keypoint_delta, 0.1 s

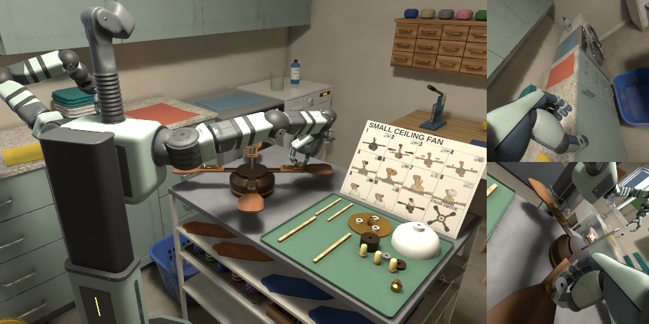R 209 592 1275, 0 100 0, -100 0 -8, 22, tips 13 19 105, 18 54 105, 3 51 106, -11 48 102. L -592 430 1465, 0 100 0, -12 0 -99, 48, tips 13 -9 104, 17 -70 106, 4 -70 105, -10 -71 103. Base. Camera 712, -1 42 91, 100 1 0

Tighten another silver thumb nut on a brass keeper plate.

R501500500483501498515501502t500507499i500495500m500499499r500499500 L500500500500500495501500504t500500500i501500499m500499501r500500500 B500500500
